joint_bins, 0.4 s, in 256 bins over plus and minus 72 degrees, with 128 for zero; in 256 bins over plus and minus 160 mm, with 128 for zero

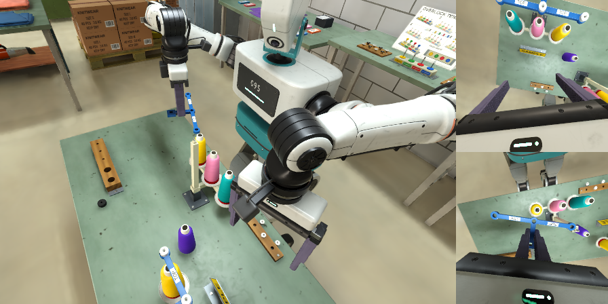R joints 115 28 -82 104 -62 103 -81, 367 -85 1039, -1 0 -100, 32 95 -1, 12. L joints -14 132 21 95 -49 88 -142, 409 390 1048, 0 0 -100, 34 -94 0, 128. Torso joints 274. Base. Camera 610 525 1499, -42 -58 -70, -84 53 6

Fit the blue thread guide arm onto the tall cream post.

136 100 127 106 133 125 112 1 128 128 128 128 128 128 128 255 129 128 128 128
